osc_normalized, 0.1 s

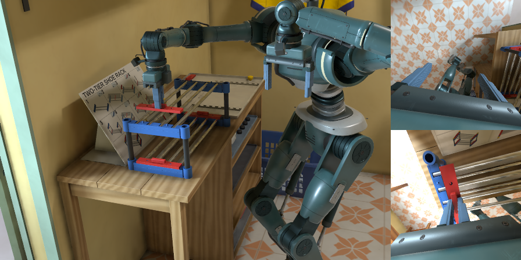R 565 -67 240, 1 0 -100, -69 -72 0, 11. L 300 279 352, -1 0 -100, 48 -88 0, 110. Base. Camera 962 1281 784, -33 -85 -42, -92 38 -5

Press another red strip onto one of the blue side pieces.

[0.024, 0.024, -0.003, 0.000, 0.000, 0.000, 1.00, 0.000, 0.000, 0.000, 0.000, 0.000, 0.000, -1.00, 0.000, 0.000, 0.000]
